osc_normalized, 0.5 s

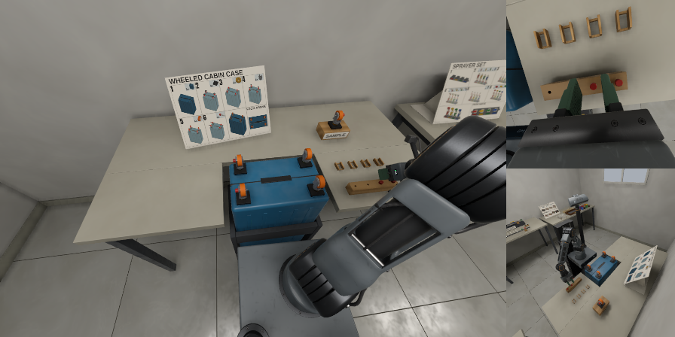R 350 -358 90, 50 2 -87, 3 -100 0, 34. Base. Head -5 52. Camera 15 159 609, 61 -6 -79, -9 -100 0

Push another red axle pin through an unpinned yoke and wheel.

[0.011, -0.004, -0.052, 0.000, 0.000, 0.000, 0.28, 0.000, 0.000, 0.000, 0.000, 0.000]
